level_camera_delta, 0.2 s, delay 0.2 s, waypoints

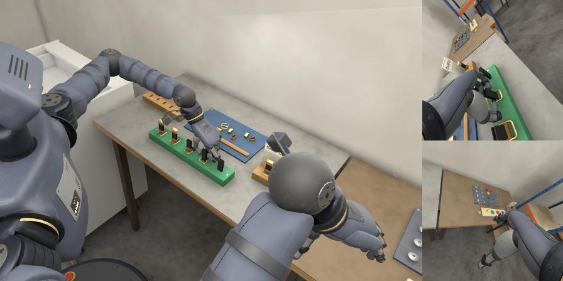R 210 469 280, 0 100 0, 98 0 22, 96, tips 15 -12 123, 21 106 124, 4 106 125, -13 107 122, -28 104 102. L 7 765 781, 0 100 0, -78 0 63, 21, tips 17 -22 107, 17 -72 108, 6 -43 73, -10 -41 63, -22 -40 56. Base. Camera 802, 2 66 75, 100 -3 0

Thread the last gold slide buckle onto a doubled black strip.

R500500500 L500461500500500500501t500500500i500500500m500500500r500500500l501501502 B500500499
